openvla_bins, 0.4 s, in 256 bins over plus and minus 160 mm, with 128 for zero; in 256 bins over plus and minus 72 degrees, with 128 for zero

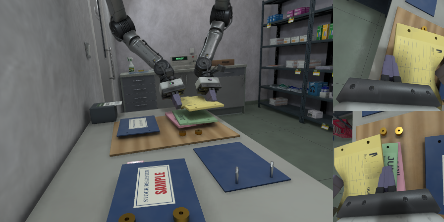R 47 -26 823, 33 86 -38, -94 25 -24, 0. L 194 -44 866, 16 89 -43, -95 3 -30, 0. Base. Camera 1119, -7 -97 -25

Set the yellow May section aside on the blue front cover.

108 132 126 128 132 129 0 109 133 121 128 132 129 1 128 128 128
